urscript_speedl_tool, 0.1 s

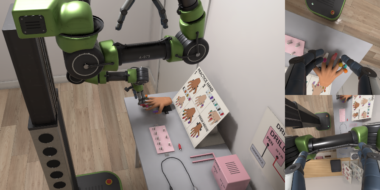R 11 393 806, 0 100 0, 98 0 22, 126, tips 0 -75 146, 12 74 147, -12 74 147. L 11 1115 1267, 8 100 -1, -46 5 89, 44, tips 0 31 145, 12 -30 146, -12 -30 146. Base. Camera 2021, 2 65 76, 100 -3 0

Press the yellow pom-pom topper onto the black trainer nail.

speedl(in_tool([0.000, 0.000, 0.000, 0.00, 0.00, 0.00]), a=5) # right
rq_move(0) # right
set_thumb([0.000, 0.000, 0.000]) # right
set_index([0.000, 0.000, 0.000]) # right
set_middle([0.000, 0.000, 0.000]) # right
speedl(in_tool([0.044, -0.036, -0.002, 0.00, 0.05, -0.01]), a=5) # left
rq_move(166) # left
set_thumb([0.000, 0.000, 0.000]) # left
set_index([0.000, 0.000, 0.000]) # left
set_middle([0.000, 0.000, 0.000]) # left
set_base([0.000, 0.000, 0.00])
